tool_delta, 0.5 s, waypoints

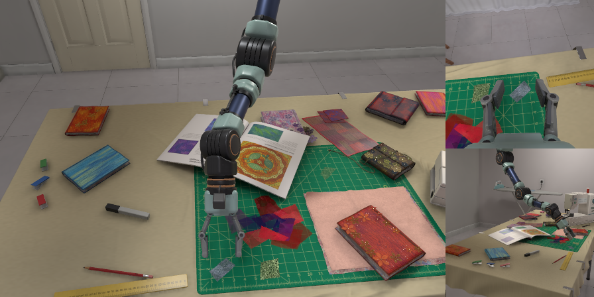R -8 668 429, 1 73 -68, -100 0 -1, 60. Camera 750, -1 65 76, 100 1 0

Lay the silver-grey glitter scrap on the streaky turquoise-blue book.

R479500523
